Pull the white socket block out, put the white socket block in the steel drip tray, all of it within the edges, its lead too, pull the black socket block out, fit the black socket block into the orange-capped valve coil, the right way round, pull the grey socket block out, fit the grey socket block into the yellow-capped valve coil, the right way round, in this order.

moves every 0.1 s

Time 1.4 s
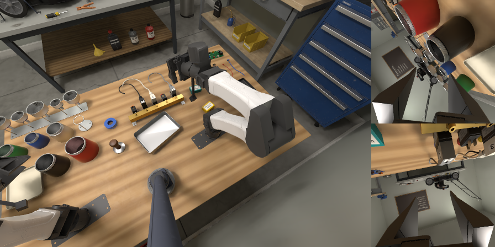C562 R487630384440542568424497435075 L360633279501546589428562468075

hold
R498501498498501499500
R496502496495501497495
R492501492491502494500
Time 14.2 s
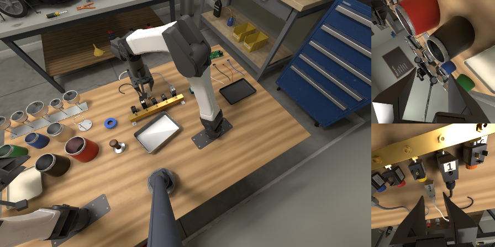C562 R452649371493599515410501456036 L360633279501546589428562468075

R504521502
R504525503504499500500
R504521503
R503516504502500499500
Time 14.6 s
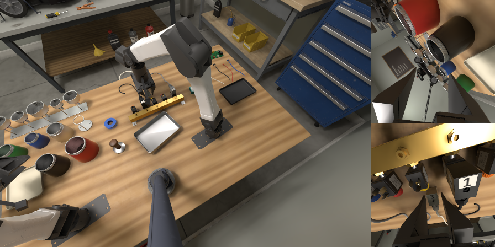C562 R453657372493598519410502456036 L360633279501546589428562468075

R502512503
R503510502500500499500
hold
R504508500
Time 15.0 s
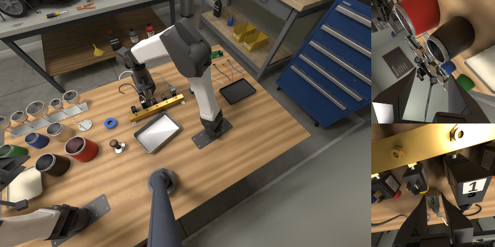C562 R453658373492598520410502456036 L360633279501546589428562468075

hold
R503506501499500498464
hold
hold
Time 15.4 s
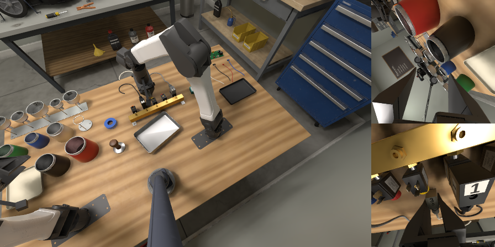C562 R453658373493598520410502456021 L360633279501546589428562468075

hold
R502503501500500499500
R501493501500500500500
R500481502501500501500
R499468501500500501500
R497456501500499503500
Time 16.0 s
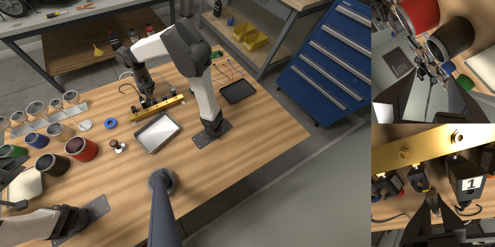C562 R454655372494598518410503456021 L360633279501546589428562468075

R498447500500497503500
R502444499500495503500
R504450497499493502500
R505460496498493502500
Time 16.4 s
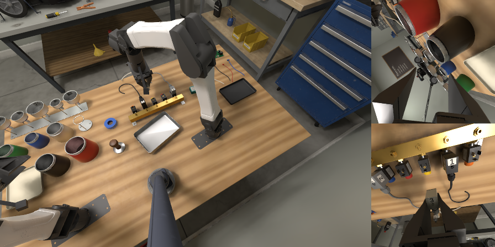C562 R454639371492598516413501451021 L360633279501546589428562468075

R505471497499494502500
R504478499500496502500
R502483500500497502500
R500486500
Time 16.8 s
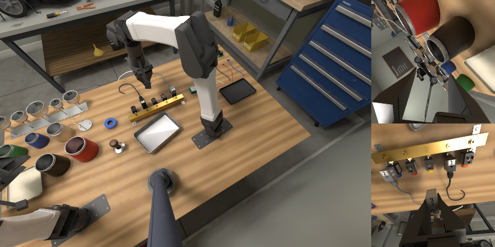C562 R456632370492599513416500446021 L360633279501546589428562468075

R500489501
R500491501501499502500
hold
hold
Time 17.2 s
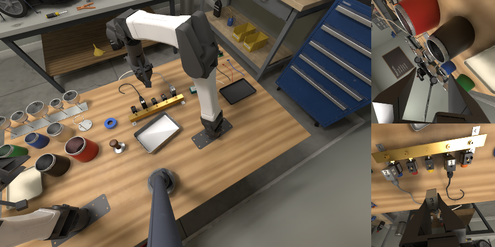C562 R456632370492599513416500446021 L360633279501546589428562468075

hold
hold
hold
hold
R501493499503497501500
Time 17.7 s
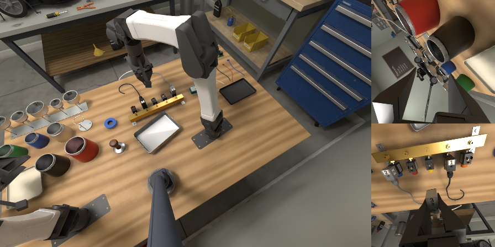C562 R456631370492599513416500445021 L360633279501546589428562468075

R504494496505494499500
R508493495508491497500
R511492492510489496500
R513489491511487495500
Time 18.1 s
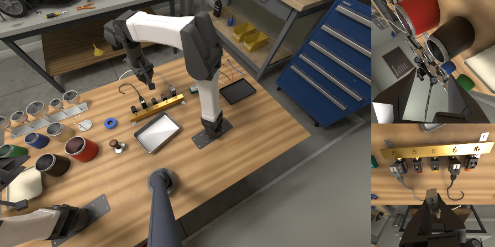C562 R459630368494597522423509437021 L360633279501546589428562468075

R515488490513486495500
R516487491513485495500
R517487491514485494500
R517487491514485494500
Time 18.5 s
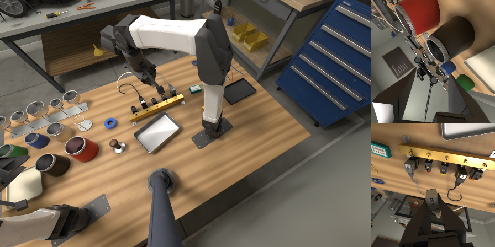C562 R464626365496593536437526427021 L360633279501546589428562468075

R517487491514484494500
R517486491513484495500
R517486491512483496500
R518486490510483497500
